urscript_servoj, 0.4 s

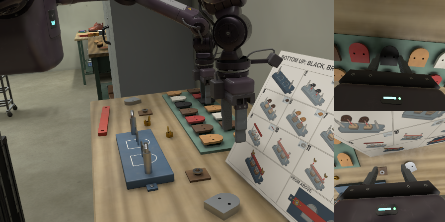R joints 110 37 -127 98 -64 13 -33, 503 -208 123, 0 0 -100, 3 -100 0, 66. L joints 92 35 -125 60 -60 18 -59, 588 334 34, 0 0 -100, 2 -100 0, 51. Torso joints 798. Base. Camera 275 -854 398, 13 94 -31, 99 -16 -7
servoj([1.9253, 0.6457, -2.2107, 1.7027, -1.1181, 0.2195, -0.5792]) # right
rq_move(101) # right
servoj([1.6061, 0.6065, -2.1889, 1.0516, -1.0471, 0.3071, -1.0273]) # left
rq_move(138) # left
set_torso([0.798])
set_base([0.000, 0.000, 0.0000])

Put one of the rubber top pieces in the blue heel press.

servoj([1.9263, 0.6478, -2.2107, 1.7054, -1.1186, 0.2187, -0.5788]) # right
servoj([1.7367, 0.7024, -2.1082, 1.3717, -1.1673, 0.2034, -0.8601]) # left
rq_move(161) # left
set_base([0.000, 0.000, 0.0001])
